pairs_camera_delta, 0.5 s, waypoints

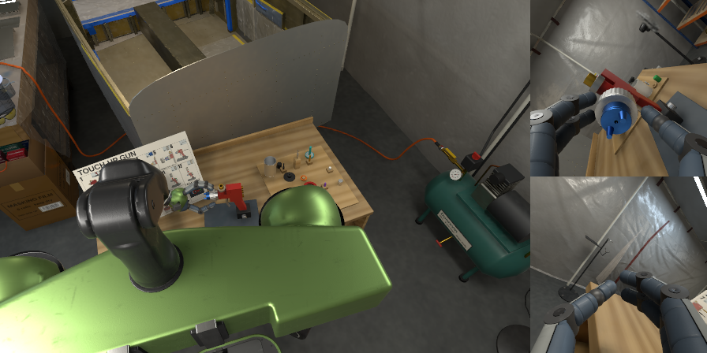R -405 391 1108, -99 -2 -14, 3 -99 -10, 4, tips 0 -11 146, 12 10 147, -12 9 146. L -200 72 1234, 99 -12 8, 8 92 38, 51, tips 0 35 145, 12 -34 146, -12 -34 147. Base. Camera 2066, -1 -61 -79

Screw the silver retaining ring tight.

R: position x=+0 y=+0 z=+0 grip=-1 thumb thumb_x=+0 thumb_y=+0 thumb_z=+0 index index_x=+0 index_y=-1 index_z=-1 middle middle_x=+0 middle_y=+0 middle_z=+0 | L: position x=+1 y=-1 z=+0 rotation rx=+0.9 ry=+0.0 rz=+0.1 grip=-10 thumb thumb_x=+0 thumb_y=-5 thumb_z=+0 index index_x=+0 index_y=+5 index_z=+0 middle middle_x=+0 middle_y=+5 middle_z=+0 | base forward=+0 left=+0 turn_left=+0.0
